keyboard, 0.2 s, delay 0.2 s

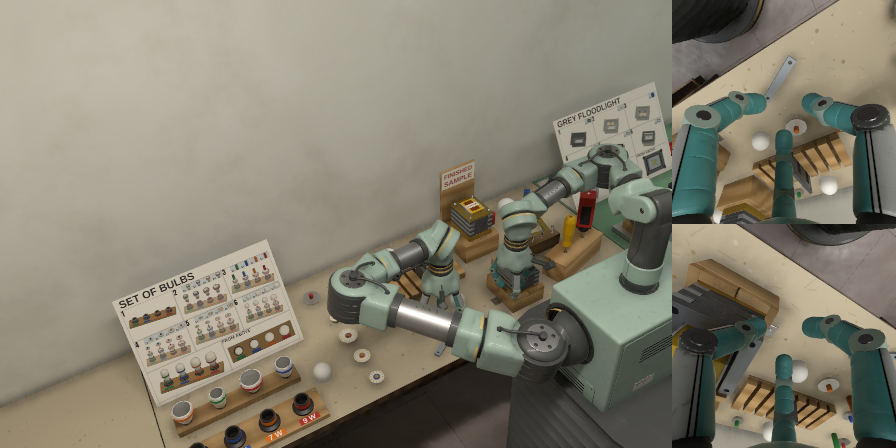R 325 1236 1185, 0 100 0, -90 0 -44, 38, tips 0 -27 147, 24 14 146, -24 14 147. L 125 1194 1078, 0 100 0, -90 0 -45, 38, tips 0 27 147, 23 -14 147, -23 -13 147. Base. Camera 1344, -7 63 77, 99 12 0

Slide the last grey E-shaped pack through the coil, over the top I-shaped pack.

R> s1
